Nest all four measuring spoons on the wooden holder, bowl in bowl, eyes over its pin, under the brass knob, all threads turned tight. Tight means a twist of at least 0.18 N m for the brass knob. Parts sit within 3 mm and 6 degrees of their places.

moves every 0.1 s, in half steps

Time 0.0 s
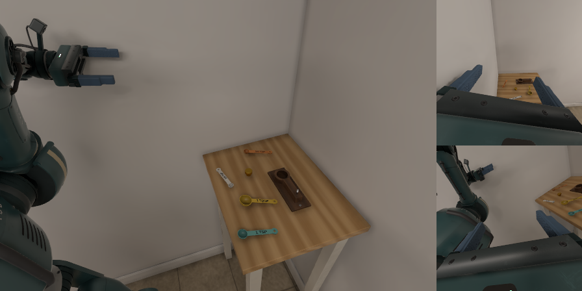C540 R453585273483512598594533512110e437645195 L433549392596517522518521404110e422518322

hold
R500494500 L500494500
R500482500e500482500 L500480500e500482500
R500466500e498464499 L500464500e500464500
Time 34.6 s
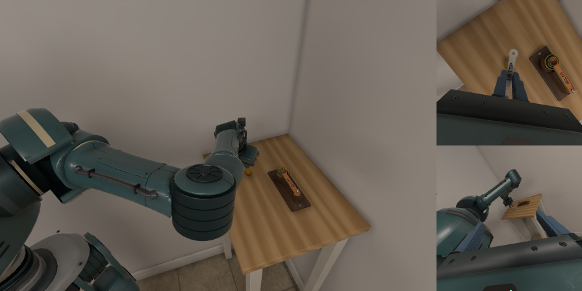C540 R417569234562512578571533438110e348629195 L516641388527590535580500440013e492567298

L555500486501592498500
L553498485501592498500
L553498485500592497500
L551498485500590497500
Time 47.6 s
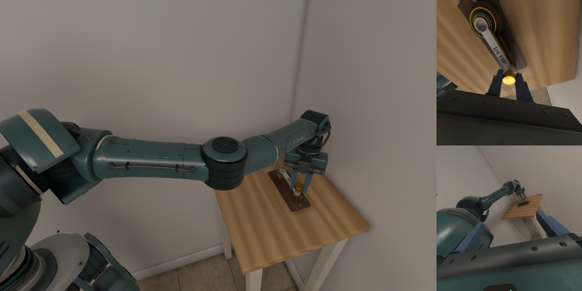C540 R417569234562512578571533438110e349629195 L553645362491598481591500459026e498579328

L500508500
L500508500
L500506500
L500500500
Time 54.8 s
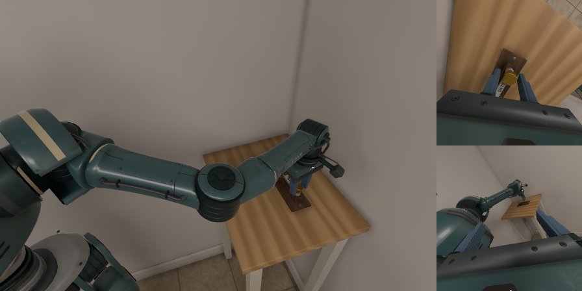C540 R417569234562512578571533438110e349629195 L553646362500600500419500441037e495584315

L500500500503390500500
L500500500500388500500
L500500500500388500500
L500500500503390500500
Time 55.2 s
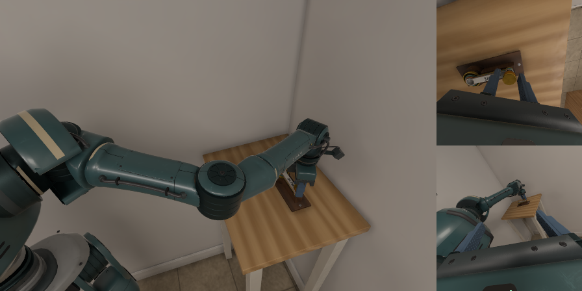C540 R417569234562512578571533438110e349629195 L553646362500600500491500400037e496582315

L500500500503390500500
L500500500500390500500
L500500500500388500500
L500500500502388501500
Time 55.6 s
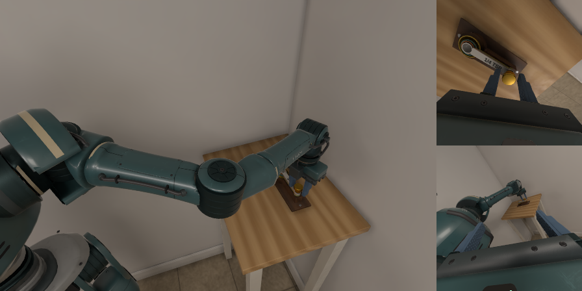C540 R417569234562512578571533438110e349629195 L553646362500600500568500427037e496581315

L498500499502388501500
L500500500502388501500
L500502500502388501500
L500500500503390500500
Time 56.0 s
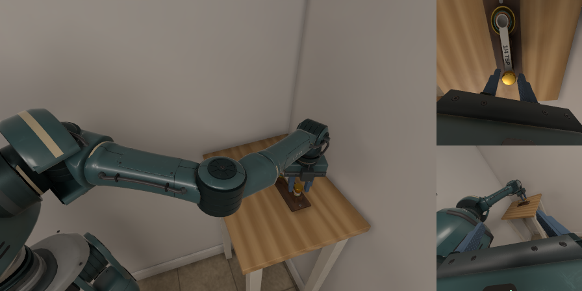C540 R417569234562512578571533438110e349629195 L553647362500600500600500504037e496580315

L500500500503390500500
L501500498500388500500
L500500500500390500500
L500500500502388501500
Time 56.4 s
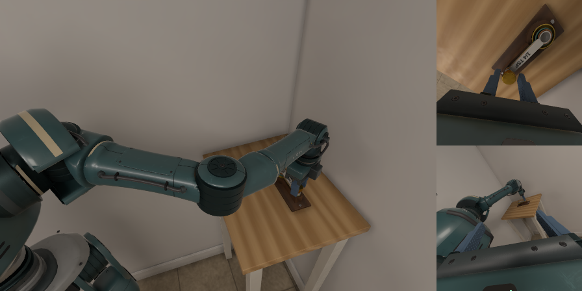C540 R417569234562512578571533438110e349629195 L553646362500600500563500577037e496579315

L500500500502390501500
L500500500500408500500
L500500500500432500479
L500500500502462501500
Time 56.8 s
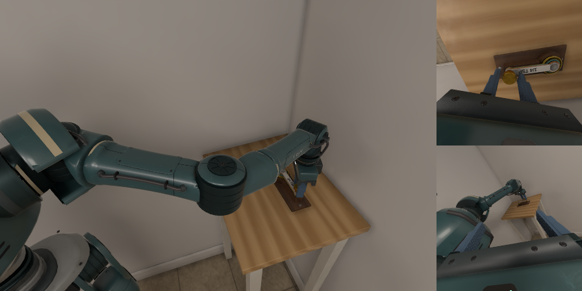C540 R417569234562512578571533438110e349629195 L553646362500600499507501600033e496579315

hold
L500500500500498500500
hold
L500500500500520500500
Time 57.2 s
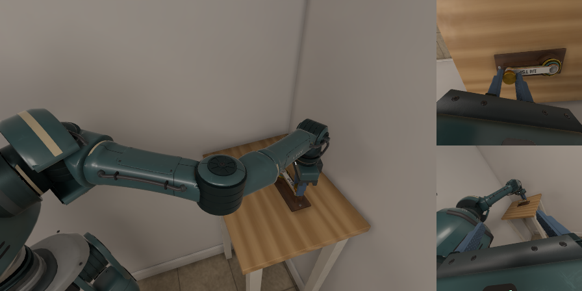C540 R417569234562512578571533438110e349629195 L553646362500600500506500600026e496579315

L500500500500544500500
L500500500498572499500e498508499
L500500500498596499500
L500500500498608499500
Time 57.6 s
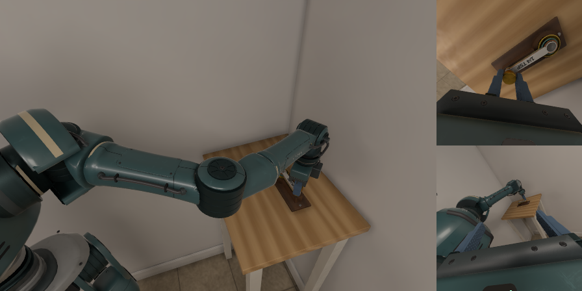C540 R417569234562512578571533438110e349629195 L553646362500600500562500579026e496580314

L500500500497610500500
L500500500499612502500
L500500500500612500500
L502500501497612500500
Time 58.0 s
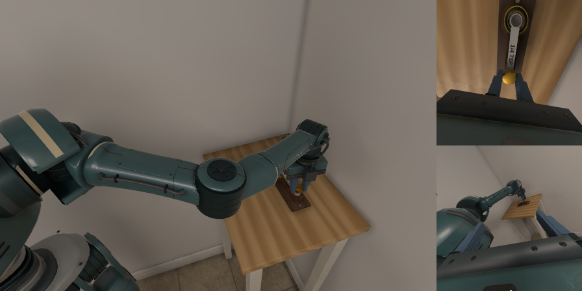C540 R417569234562512578571533438110e349629195 L553646362500600500600500506026e496580314

L502500501497612500500
L502500501498610499500
L502500501500610500500
L502500501498612499500e499512502
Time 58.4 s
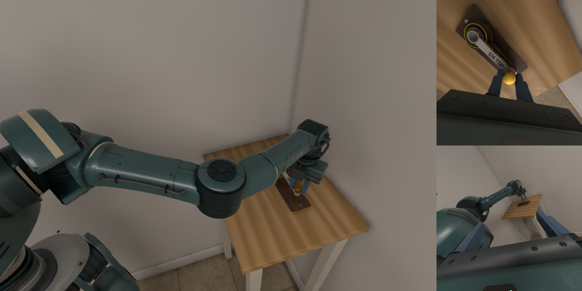C540 R417569234562512578571533438110e349629195 L553646362499600500571501429026e496581315

L502500501498612499500
L502500501498612499500
L503500500498612499500
L503500500497612498500
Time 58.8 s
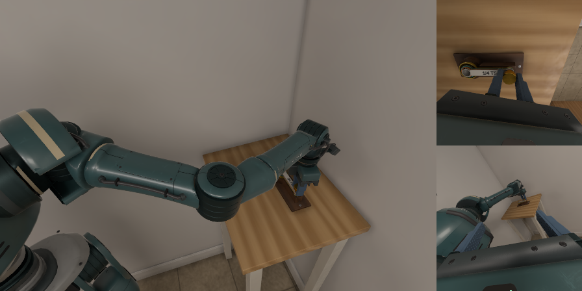C540 R417569234562512578571533438110e348629195 L553647362499600501493501400026e496583314

L503500500497612498500
L503500500497612500500
L503500500497612500500
L503500500497610500500
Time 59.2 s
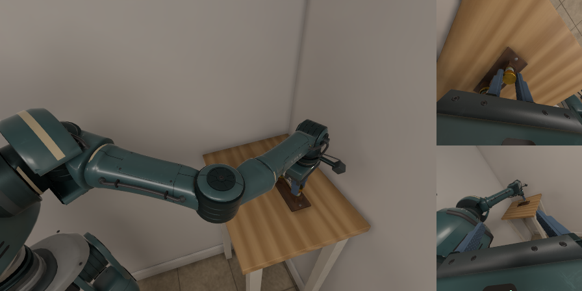C540 R417569234562512578571533438110e348629195 L553647362500600501421501439026e495584314

L503500500497610500500
L503500500497612500500
L501500498497610500500
L501500498497592500500
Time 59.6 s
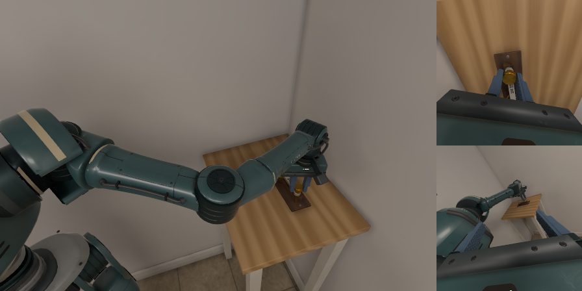C540 R417569234562512578571533438110e349629195 L553647362500600500401500517026e495585314

L501500498500570500500
L501500498500540500500
L501500498500514500500
hold
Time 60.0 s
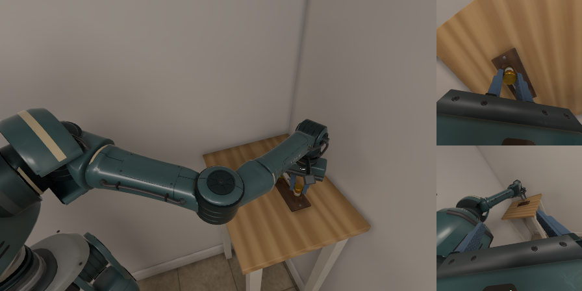C540 R417569234562512578571533438110e349629195 L553647362500600501409500541026e495586314

hold
L501500498500500500511
hold
hold
hold
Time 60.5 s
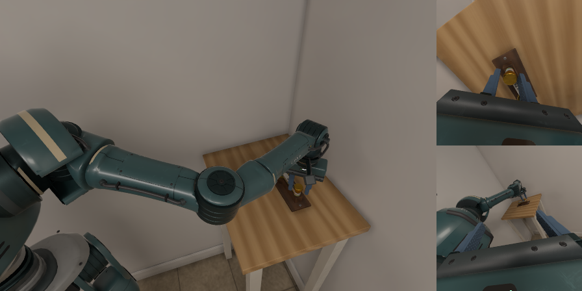C540 R417569234562512578571533438110e348629195 L553647362500600501409500541037e495586314

L499500502500490500500
L499500502500470500500
L500500500500444500500
L500500500500414500500
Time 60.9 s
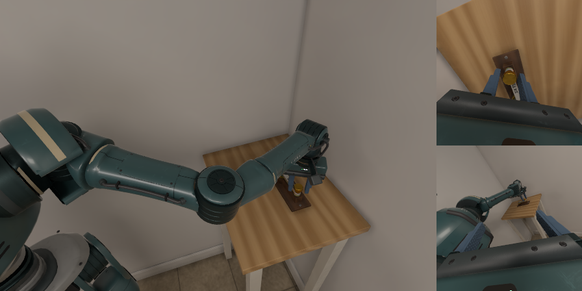C540 R417569234562512578571533438110e348629195 L553647362500600500402500519037e495585314

L499500502502396501500e500502503
L499500502502390501500
L500500500503390500500
L500500500501388498500
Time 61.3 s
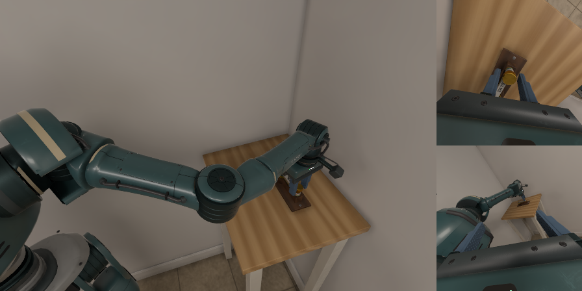C540 R417569234562512578571533438110e348629195 L553647362500600501419500441037e495584314

L500500500500390500500
L500500500502390501500
L500500500502388501500
L501500498501388498500
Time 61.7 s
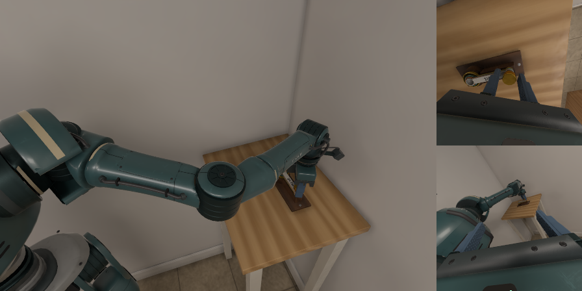C540 R417569234562512578571533438110e348629195 L553647362499600500491500400037e496583315

L500500500503388500500
L500500500502390501500
L500500500500390500500
L500500500501388498500
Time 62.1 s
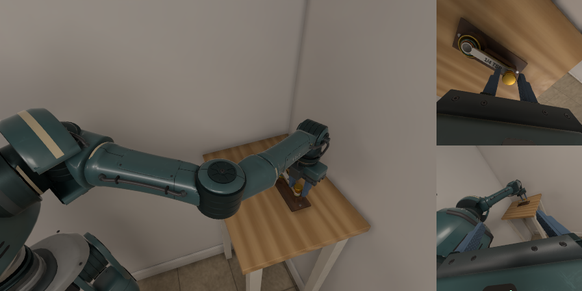C540 R417569234562512578571533438110e348629195 L553647362500600500569500427037e496581315

L500500500502390501500
L500500500502390501500
L500500500502388501500
L501500498502388501500
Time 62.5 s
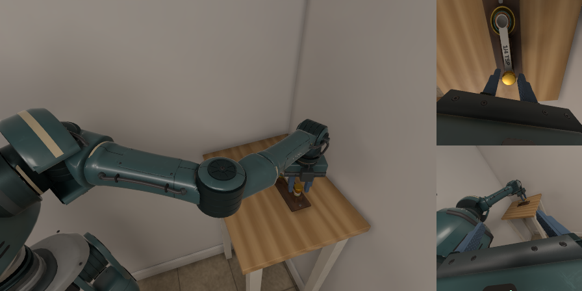C540 R417569234562512578571533438110e348629195 L553647362500600500600500504037e496580315

L500500500503390500500
L500500500501390498500
L501500498500390500500
L500500500500388500500
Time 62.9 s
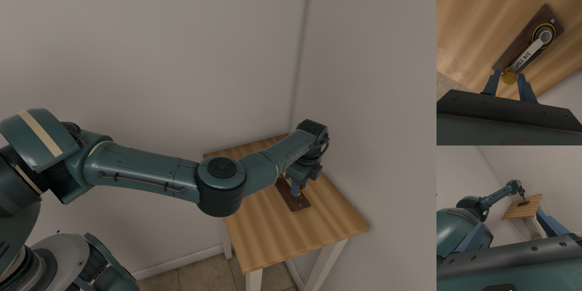C540 R417569234562512578571533438110e348629195 L553647362500600500564500577037e496579315

L500500500502396501500
L500500500502420501500
L499500502500446500479
L500500500500474500500
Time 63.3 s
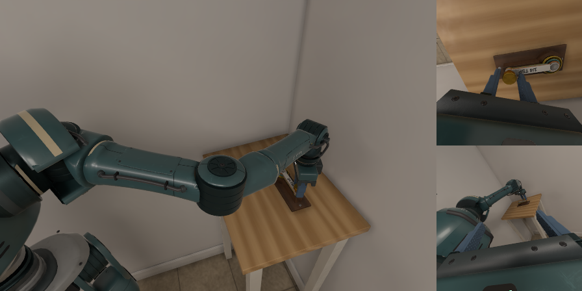C540 R417569234562512578571533438110e348629195 L553647362500600500507500600032e496579315

L500500500
hold
L500500500500510500500
L500500500500530500500
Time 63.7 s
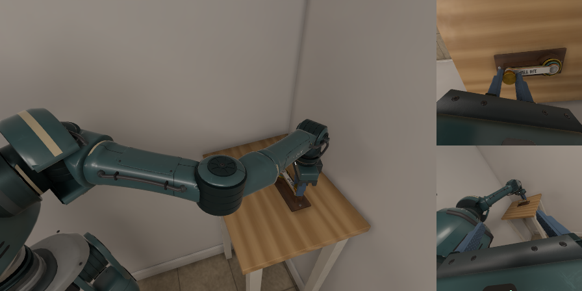C540 R417569234562512578571533438110e348629195 L553647362500600500507500600026e496579315

L500500500500558500500
L500500500498586499500
L500500500498604499500e498510499
L500500500497610500500
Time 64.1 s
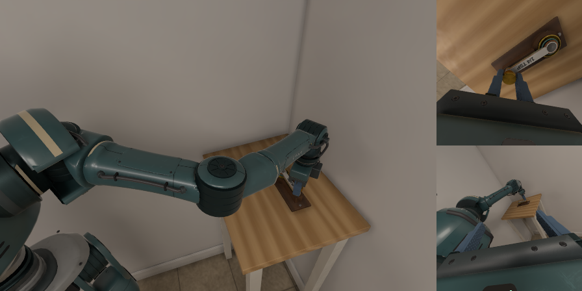C540 R417569234562512578571533438110e348629195 L553647362500600500562500579026e496580314

L500500500499612502500
L500500500500610500500
L500500500497610500500
L502500501497612500500
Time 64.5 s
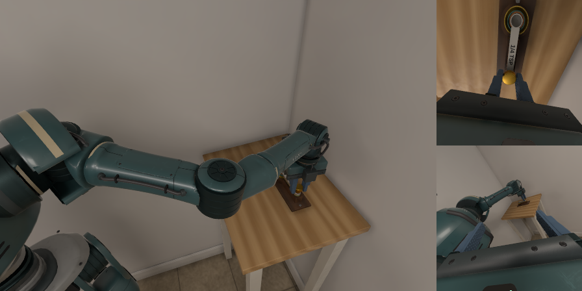C540 R417569234562512578571533438110e349629195 L553647362500600500600500506026e496581315

L502500501498612499500
L502500501498612499500
L502500501498610499500
L502500501498610499500
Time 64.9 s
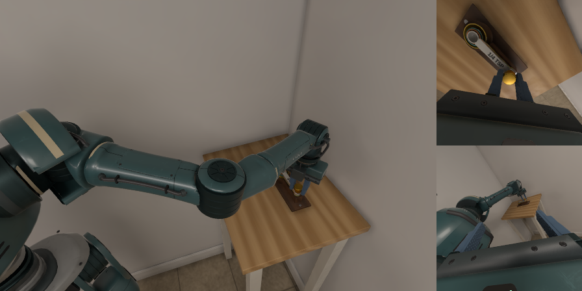C540 R417569234562512578571533438110e348629195 L553647362499600500571501429026e496581315

L502500501498612499500
L502500501498612499500
L503500500497612498500e497510498
L503500500496612499500
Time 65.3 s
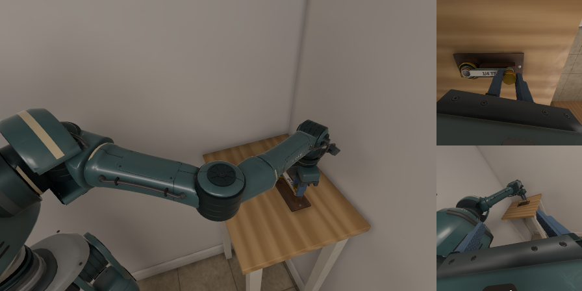C540 R417569234562512578571533438110e348629195 L553647362499600501493501400026e496583314

L503500500497612500500
L503500500497610500500
L503500500497610500500
L503500500496612499500
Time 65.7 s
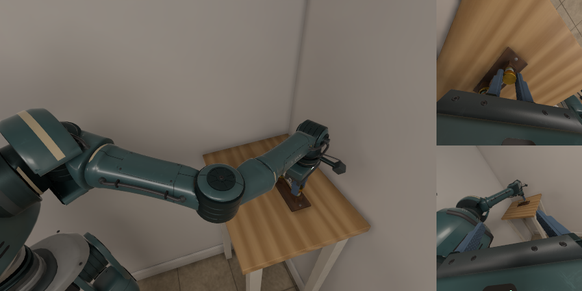C540 R417569234562512578571533438110e349629195 L553647362500600501421500439026e495584314

L503500500497612500500
L503500500498612499500
L503500500498602499500
L503500500498580499500
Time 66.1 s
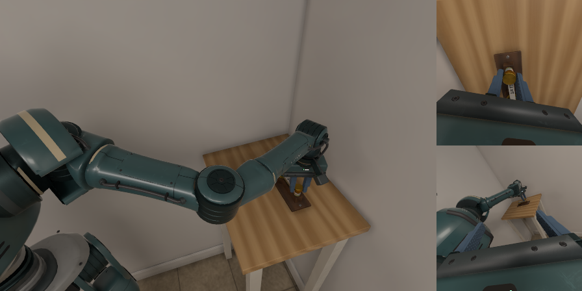C540 R417569234562512578571533438110e349629195 L553647362500600500401500517026e495585314

L501500498500554500500
L501500498500526500500
hold
hold
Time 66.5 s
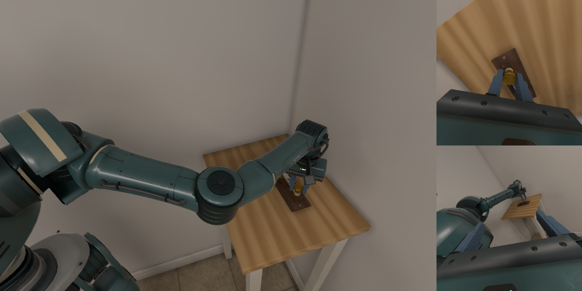C540 R417569234562512578571533438110e349629195 L553647362500600501409500540026e495586314

L501500498500500500511
hold
hold
hold
hold
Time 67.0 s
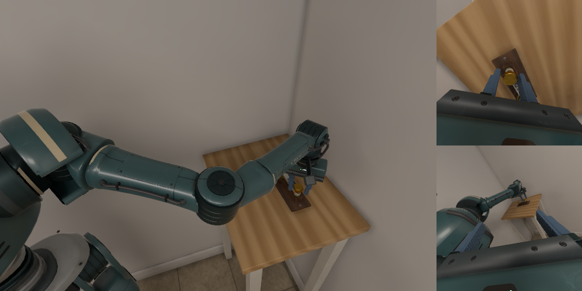C540 R417569234562512578571533438110e349629195 L553647362500600501409500541037e495586314

L499500502500482500500
L499500502500456500500
L500500500500426500500
L500500500500404500500
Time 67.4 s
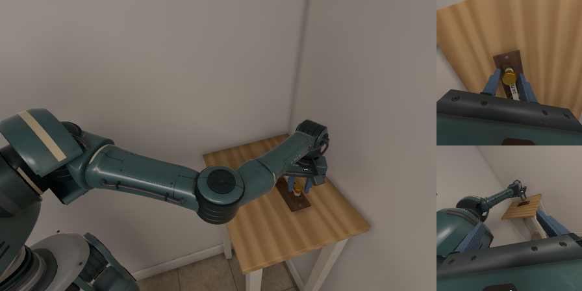C540 R417569234562512578571533438110e349629195 L553647362500600500400500509037e495585314

L502500501502392501500
L502500501502390501500
L500500500501390498500
L498500499501390498500
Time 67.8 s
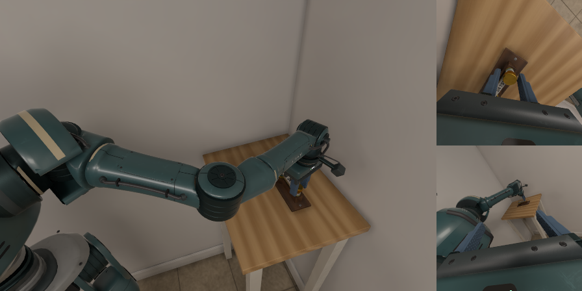C540 R417569234562512578571533438110e349629195 L553647362500600500426500433037e496583314

L498500499502388501500
L500500500502388501500
L502500501502388501500
L500500500503390500500
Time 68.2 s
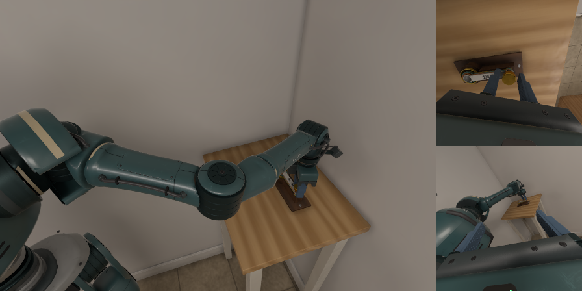C540 R417569234562512578571533438110e349629195 L553647362499600500502500400037e496582315

L500500500503390500500
L500500500500390500500
L500500500500388500500
L500502500502388501500
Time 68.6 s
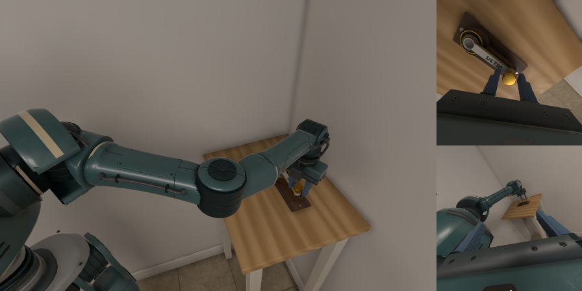C540 R417569234562512578571533438110e349629195 L553647362500600500576500435037e496581315

L500500500502388501500
L500500500503388500500
L500500500503390500500
L501500498500390500500
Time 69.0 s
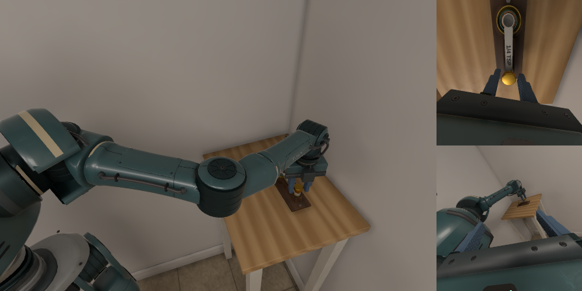C540 R417569234562512578571533438110e349629195 L553647362500600500599500514037e496580315

L500500500500390500500
L500500500502388501500
L498500499502388501500
L500500500502390501500
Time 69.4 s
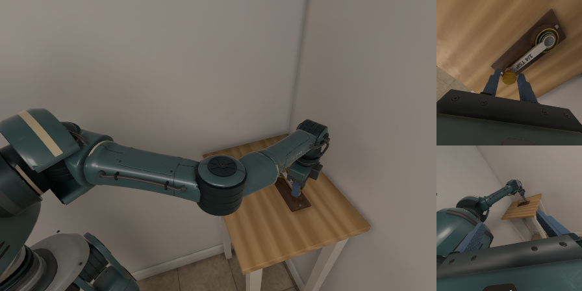C540 R417569234562512578571533438110e349629195 L553647362500600500555500584037e496579315

L500500500502408501500
L500500500501432498479
L500500500501460498500
hold
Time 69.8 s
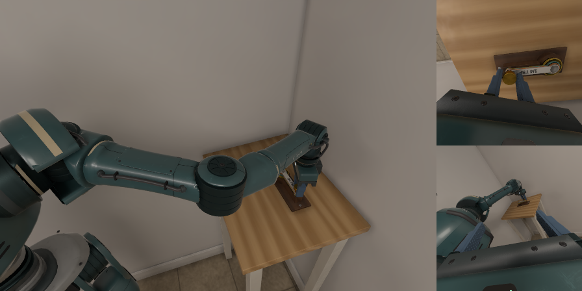C540 R417569234562512578571533438110e349629195 L553647362501600500505500600027e496579314

hold
hold
L500500500499520502500
L500500500499544502500e497506500
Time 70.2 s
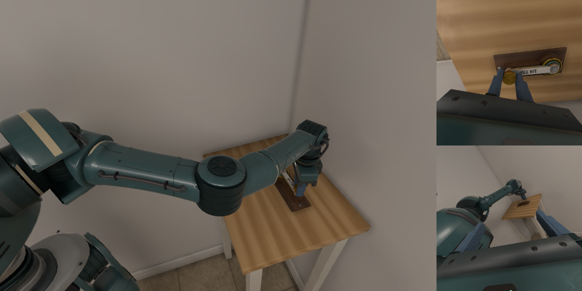C540 R417569234562512578571533438110e349629195 L553647362500600500510500600026e496579315

L500500500498572499500
L500500500498596499500
L500500500497608500500
L500500500497610500500
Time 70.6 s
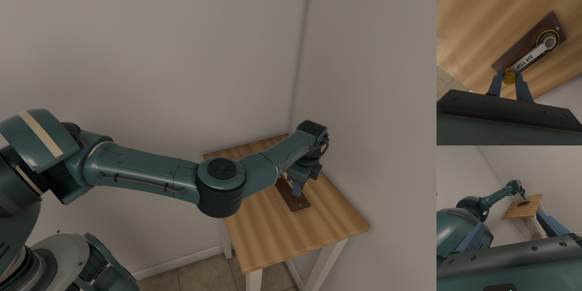C540 R417569234562512578571533438110e349629195 L553647362500600500570500572026e496580314

L500500500497612500500
L500500500499612502500
L500500500500612500500e498510499
L502500501498612499500
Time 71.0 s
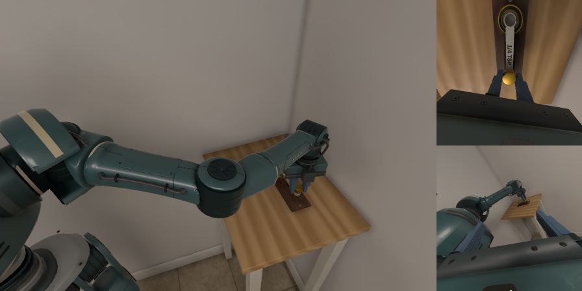C540 R417569234562512578571533438110e348629195 L553647362500600500600500495026e496581314

L502500501497612500500
L502500501498610499500
L502500501498610499500
L502500501498612499500
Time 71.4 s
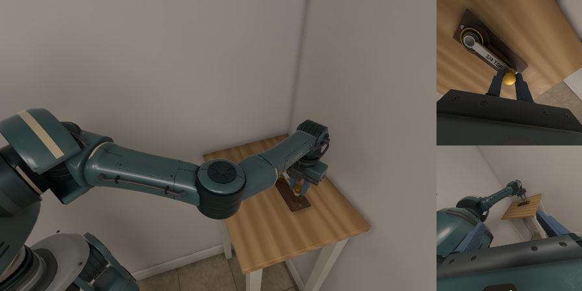C540 R417569234562512578571533438110e348629195 L553647362499600500563501422026e496582315

L502500501498612499500
L502500501498610499500
L503500500497612498500
L503500500496612499500
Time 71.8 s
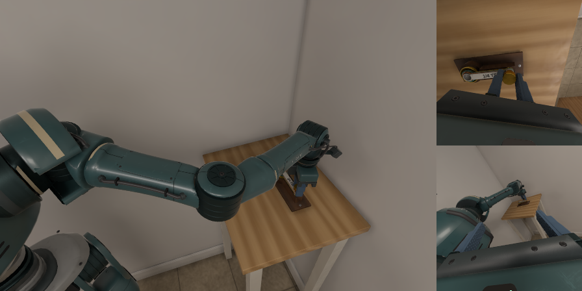C540 R417569234562512578571533438110e348629195 L553647362500600501483501402026e496583314

L503500500497612500500e499512504
L503500500497612500500
L503500500497612500500
L503500500497612500500
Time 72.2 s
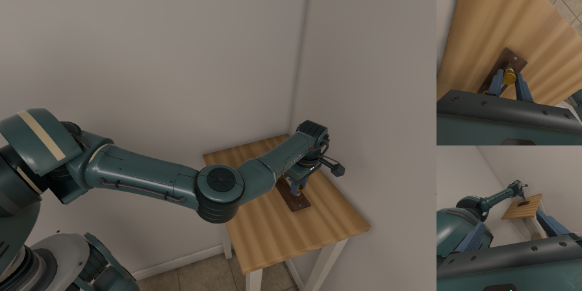C540 R417569234562512578571533438110e348629195 L553647362500600501415500448026e495585314

L503500500497610500500
L503500500497608500500
L503500500498594499500
L501500498498568499500
